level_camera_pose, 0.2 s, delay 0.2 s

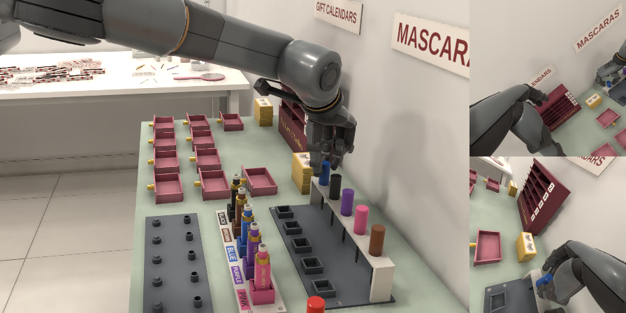R 160 350 791, 0 100 0, 59 0 81, 26, tips 17 25 124, 25 68 125, 6 68 125, -13 40 67. L -25 58 1043, 0 100 0, -99 0 -12, 96, tips 17 13 122, 29 -106 123, 6 -107 125, -18 -107 121. Base. Camera 448, 0 39 92, 100 0 0
R540588448500600500559500581026t500500500i500500500m500500500r500500500 L494514511500600500401500488096t500500500i500500500m500500500r500500500 B500500500

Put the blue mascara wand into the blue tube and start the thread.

R540588448500600500559500581015t500505500i499494500m500495500
